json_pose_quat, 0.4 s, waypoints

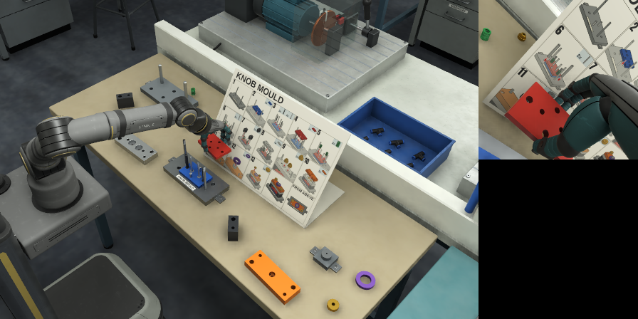R 463 -259 116, 0 0 -100, 99 -10 0, 50, tips 12 7 104, 17 70 105, 3 70 105. Base. Camera -242 -1083 1151, 49 50 -71, 72 -70 0
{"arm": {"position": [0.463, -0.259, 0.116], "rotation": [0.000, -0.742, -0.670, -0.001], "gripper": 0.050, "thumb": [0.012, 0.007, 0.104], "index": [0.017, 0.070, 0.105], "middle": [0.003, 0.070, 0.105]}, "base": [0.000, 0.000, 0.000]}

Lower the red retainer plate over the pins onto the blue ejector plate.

{"arm": {"position": [0.398, -0.247, 0.116], "rotation": [-0.002, -0.711, -0.703, -0.001], "gripper": 0.035, "thumb": [0.014, 0.036, 0.099], "index": [0.017, 0.051, 0.102], "middle": [0.004, 0.060, 0.103]}}
